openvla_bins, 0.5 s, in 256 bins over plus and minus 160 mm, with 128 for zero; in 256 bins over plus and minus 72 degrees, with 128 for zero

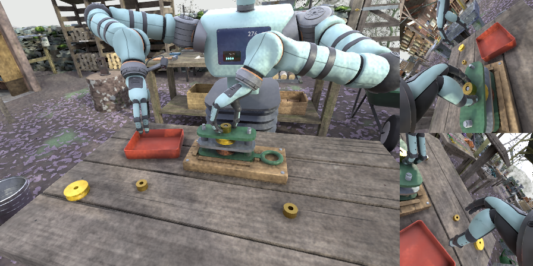R -140 -30 532, 6 86 50, 12 49 -86, 72, tips 12 -3 104, 18 81 105, 3 82 105. L 69 -18 533, 8 86 50, 94 -23 25, 31, tips 12 -17 104, 18 -61 105, 3 -60 105. Base. Camera 377, -7 -86 -50

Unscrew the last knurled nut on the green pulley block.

128 128 128 128 128 128 226 128 128 128 128 128 128 128 128 128 128 128 127 135 219 181 81 129 122 127 127 131 128 128 130 128 128 128 128
